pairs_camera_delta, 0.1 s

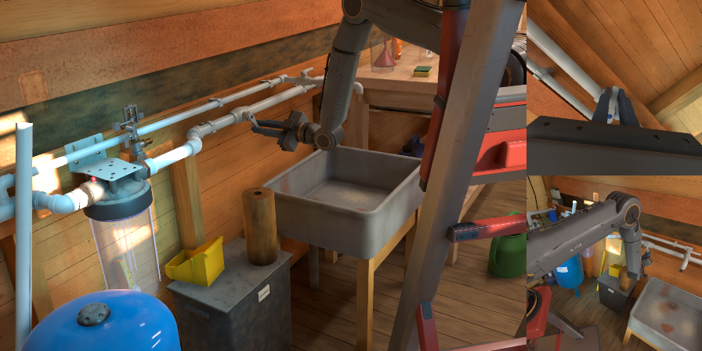R -20 -165 1680, -82 -16 55, -39 86 -34, 18. Camera 1372, -6 -92 -39

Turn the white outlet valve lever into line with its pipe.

position x=+4 y=-11 z=+3 rotation rx=+8.9 ry=+2.1 rz=-5.1 grip=-18
